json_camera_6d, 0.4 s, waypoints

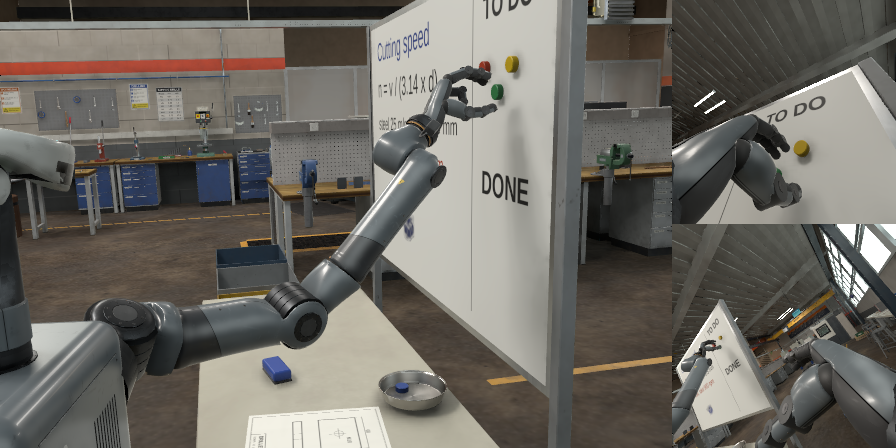R 113 251 538, -4 -7 100, 89 -46 0, 96, tips 17 -13 122, 29 106 124, 6 107 125, -18 107 121. L 286 -250 1152, 98 -10 19, 15 94 -30, 47, tips 17 -15 123, 26 -79 125, 6 -78 125, -13 -40 67. Camera 1523, -4 -98 -18
{"right": {"position": [0.113, 0.251, 0.538], "rotation": [-0.454, -0.888, -0.079, 0.890, -0.455, 0.003], "gripper": 0.096, "thumb": [0.017, -0.013, 0.122], "index": [0.029, 0.106, 0.124], "middle": [0.006, 0.107, 0.125], "ring": [-0.018, 0.107, 0.121]}, "left": {"position": [0.286, -0.250, 1.152], "rotation": [0.150, -0.323, -0.934, 0.154, 0.941, -0.301], "gripper": 0.047, "thumb": [0.017, -0.015, 0.123], "index": [0.026, -0.079, 0.125], "middle": [0.006, -0.078, 0.125], "ring": [-0.013, -0.040, 0.067]}}

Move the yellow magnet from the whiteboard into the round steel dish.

{"right": {"position": [0.112, 0.248, 0.538], "rotation": [-0.454, -0.887, -0.078, 0.890, -0.456, 0.003], "gripper": 0.096, "thumb": [0.017, -0.013, 0.122], "index": [0.029, 0.106, 0.124], "middle": [0.006, 0.107, 0.125], "ring": [-0.018, 0.107, 0.121]}, "left": {"position": [0.286, -0.253, 1.153], "rotation": [0.146, -0.324, -0.934, 0.159, 0.940, -0.301], "gripper": 0.047, "thumb": [0.017, -0.015, 0.123], "index": [0.027, -0.079, 0.125], "middle": [0.006, -0.078, 0.125], "ring": [-0.013, -0.041, 0.066]}}
